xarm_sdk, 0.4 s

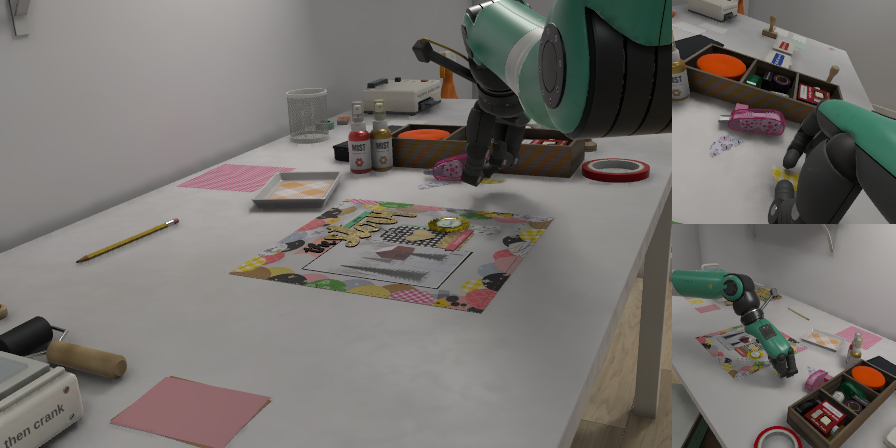R 649 -165 774, 19 16 -97, 61 -79 -1, 8, tips 25 36 133, 26 75 136, 8 55 88. Camera -298 320 1079, 91 -25 -32, -29 -96 -6
arm.set_servo_cartesian([649.4, -165.2, 773.7, -179.2, -14.1, 37.3])
arm.set_gripper_position(58)
arm.move_thumb(24.5, 36.5, 133.0)
arm.move_index(26.4, 75.5, 135.6)
arm.move_middle(8.4, 54.6, 87.6)

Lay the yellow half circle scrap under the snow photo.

arm.set_servo_cartesian([609.2, -143.4, 779.7, -179.2, -14.4, 52.8])
arm.set_gripper_position(34)
arm.move_thumb(24.5, 38.6, 132.7)
arm.move_index(27.4, 72.5, 134.6)
arm.move_middle(8.4, 54.5, 86.8)
